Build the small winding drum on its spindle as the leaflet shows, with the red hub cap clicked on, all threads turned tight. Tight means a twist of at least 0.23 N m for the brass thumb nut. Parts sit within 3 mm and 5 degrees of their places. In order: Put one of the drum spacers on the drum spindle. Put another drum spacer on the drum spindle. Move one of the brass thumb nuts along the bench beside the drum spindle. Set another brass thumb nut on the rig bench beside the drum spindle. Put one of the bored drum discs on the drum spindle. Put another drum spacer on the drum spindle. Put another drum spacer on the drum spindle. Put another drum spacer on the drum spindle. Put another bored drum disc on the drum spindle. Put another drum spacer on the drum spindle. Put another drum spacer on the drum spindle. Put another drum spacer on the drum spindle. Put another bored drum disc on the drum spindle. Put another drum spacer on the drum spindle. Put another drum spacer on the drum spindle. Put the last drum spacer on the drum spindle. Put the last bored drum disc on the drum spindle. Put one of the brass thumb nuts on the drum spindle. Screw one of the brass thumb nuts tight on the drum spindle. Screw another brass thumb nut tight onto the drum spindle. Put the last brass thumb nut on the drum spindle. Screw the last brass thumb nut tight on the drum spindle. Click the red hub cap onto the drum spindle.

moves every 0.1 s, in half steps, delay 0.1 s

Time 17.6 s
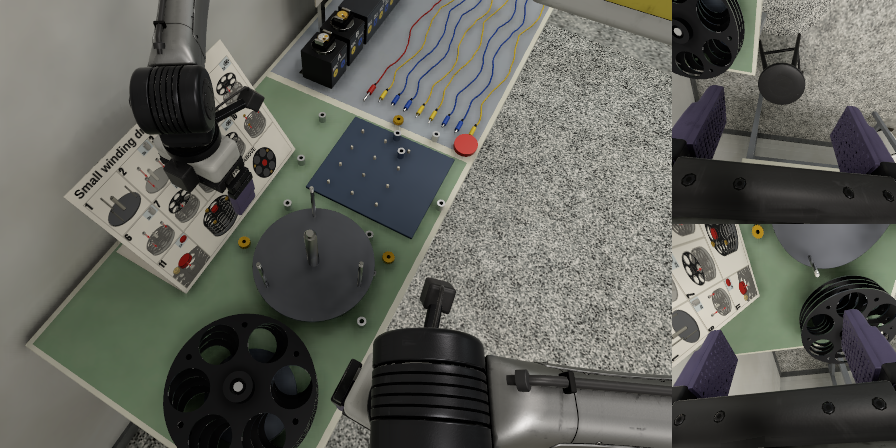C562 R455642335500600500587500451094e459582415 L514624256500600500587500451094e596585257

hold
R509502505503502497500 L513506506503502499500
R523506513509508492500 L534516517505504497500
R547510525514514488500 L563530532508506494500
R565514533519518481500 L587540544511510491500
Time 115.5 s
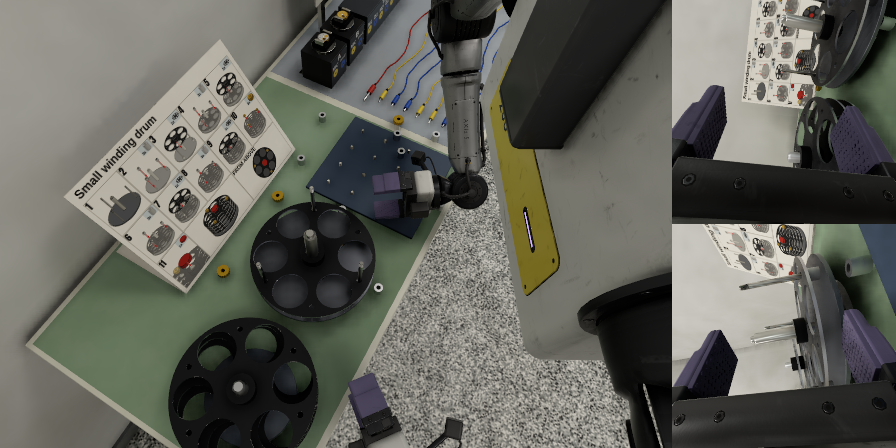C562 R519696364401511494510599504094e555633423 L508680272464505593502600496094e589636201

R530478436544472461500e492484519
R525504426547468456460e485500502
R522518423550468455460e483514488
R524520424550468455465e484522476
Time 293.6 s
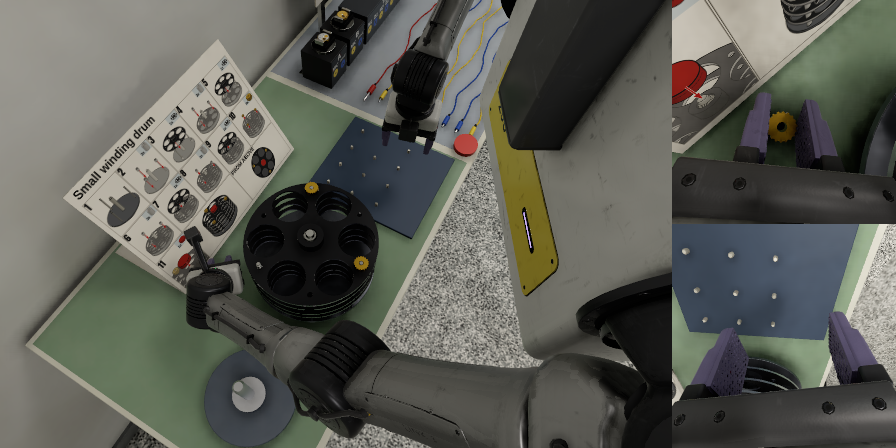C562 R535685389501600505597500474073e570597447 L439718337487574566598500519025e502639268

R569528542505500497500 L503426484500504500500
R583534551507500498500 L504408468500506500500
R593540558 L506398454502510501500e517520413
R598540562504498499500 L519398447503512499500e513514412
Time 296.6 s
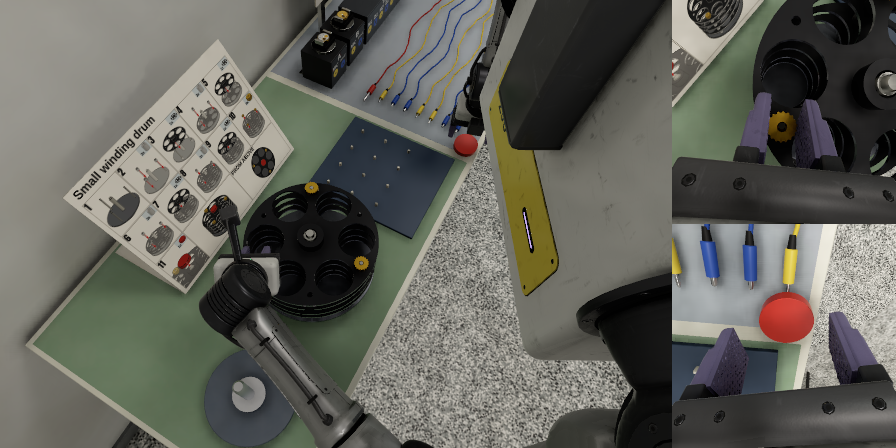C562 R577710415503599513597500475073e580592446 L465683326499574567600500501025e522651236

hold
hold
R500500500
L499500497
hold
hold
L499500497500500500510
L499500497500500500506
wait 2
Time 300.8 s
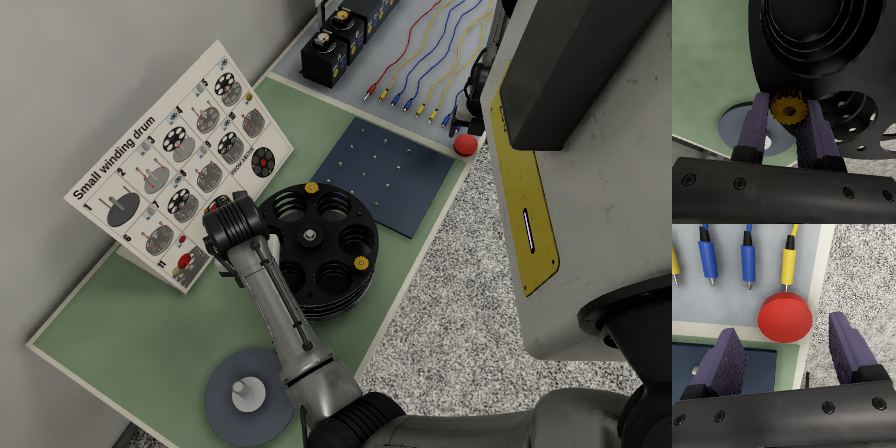C562 R577710415503599513597500475073e580592446 L465688318500600500600500501027e507645249

L500500567
L490498545
L487500494
L489500442
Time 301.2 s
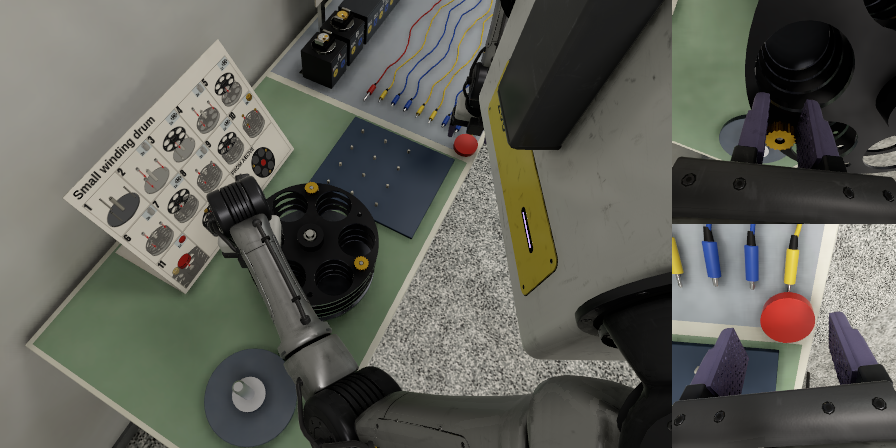C562 R577710415503599513597500475073e580592446 L465688327500600500600500502027e505643257

L497500430
L507500452
L509500505
L508500555e493494542
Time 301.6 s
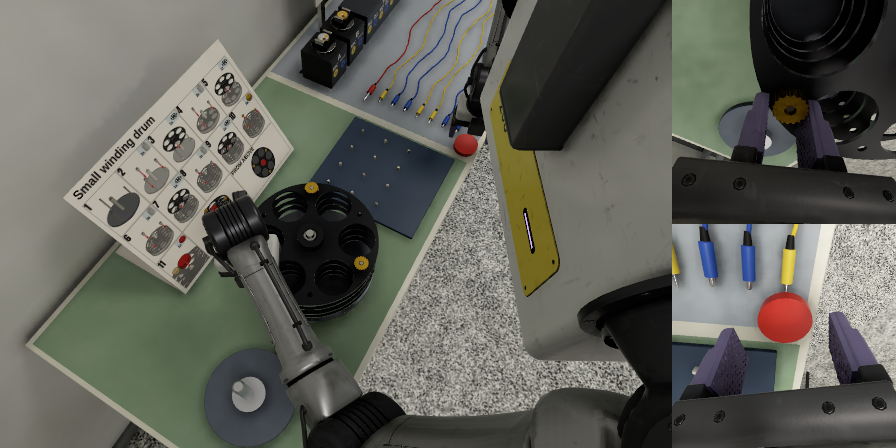C562 R577710415504599513597500475073e580592446 L464688319500600500600500501027e507645249

L499498569e485486556
L491498543e484488537
L486500491e493496496
L489502440e503506451
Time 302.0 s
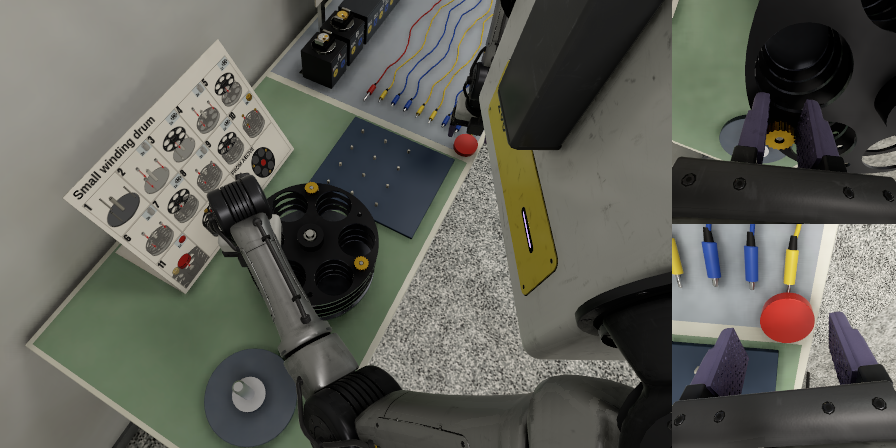C562 R577710415503599513597500475073e580592446 L465688328500600500600500501027e505644257

L493500429e506508439
L491500453
hold
hold
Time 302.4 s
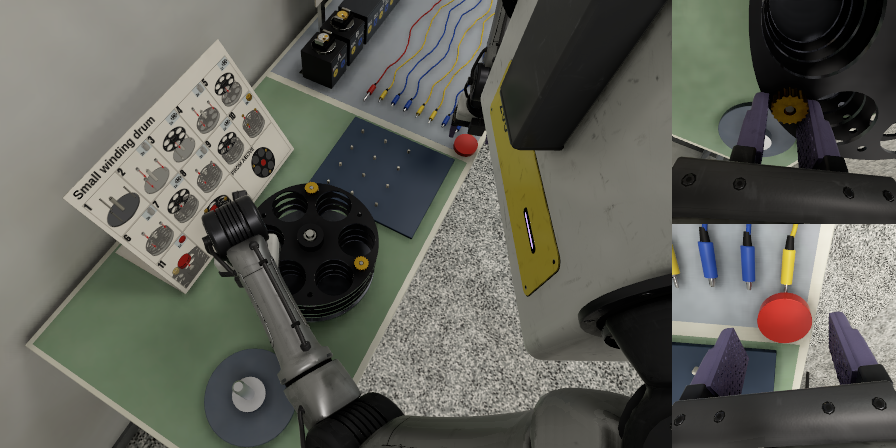C562 R577710415504599513597500475073e580592446 L465688319501600500600499501028e506645249

hold
L501498498
L509498505
L508500536
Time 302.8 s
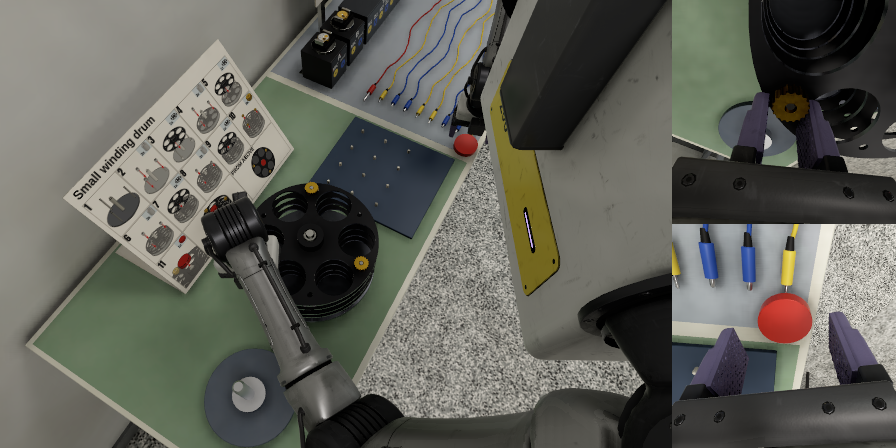C562 R577710415504599513597500475073e580592446 L465688318501600500600499501027e506645249

L504500566
L494500559
L487498521
L488500465
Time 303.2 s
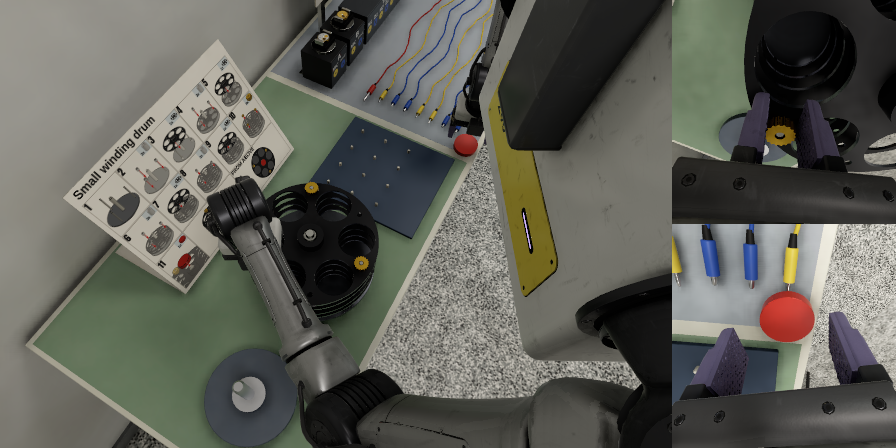C562 R577710415503599513597500475073e580592446 L465688328500600500600500501027e506644257

L492500431e503508438
L500500439
L508498475
L509498532
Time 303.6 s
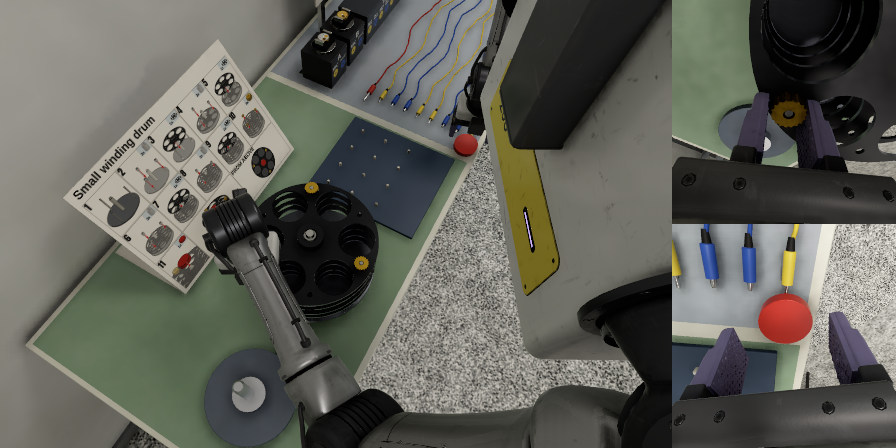C562 R577710415504599513597500475073e580592446 L465688319501600500600499501027e506645249

L504500566
L494500559
L487500521
L488500465
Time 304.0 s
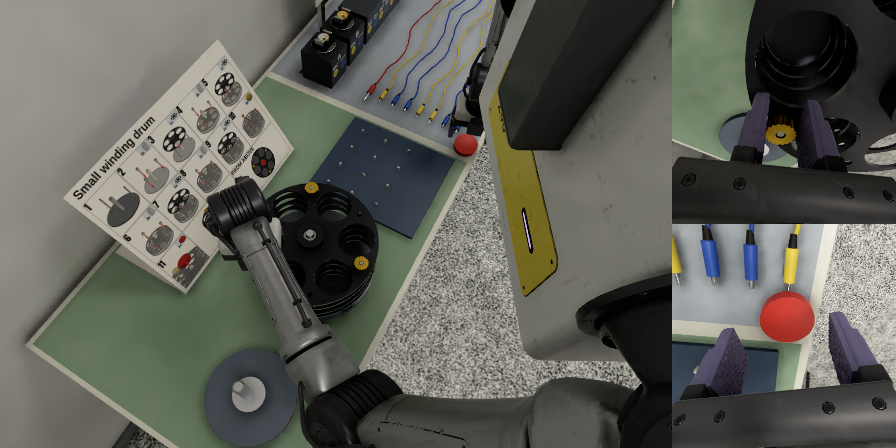C562 R577710415503599513597500475073e580592446 L465688327500600500600500501027e506644257

L492500431e503510438
L501500437e508510442
L508500475
L509500532
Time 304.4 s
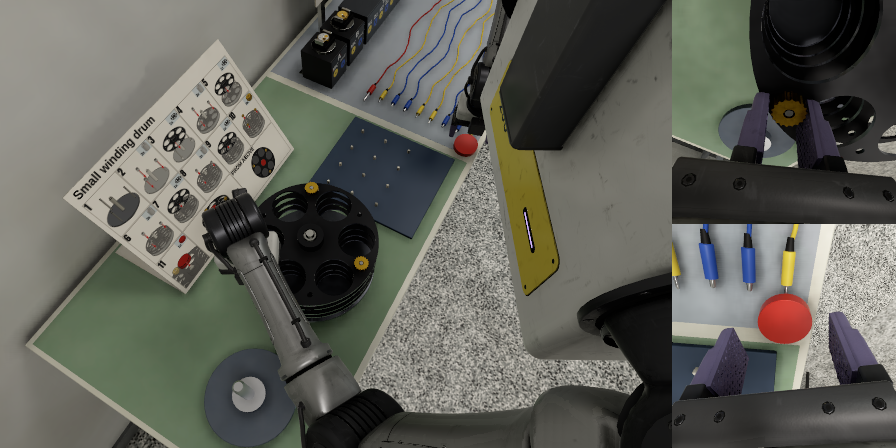C562 R577710415504599513597500475073e580592446 L465688319501600500600499501027e506645249

L506500569
L496500560
L487498521
L488500465
